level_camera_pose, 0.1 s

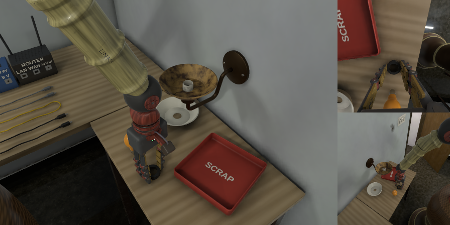R -76 639 451, -1 100 0, -74 -1 -67, 43. Camera 662, -3 68 73, 100 5 0
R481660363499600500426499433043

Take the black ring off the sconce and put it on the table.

R481660363499600500426499433053
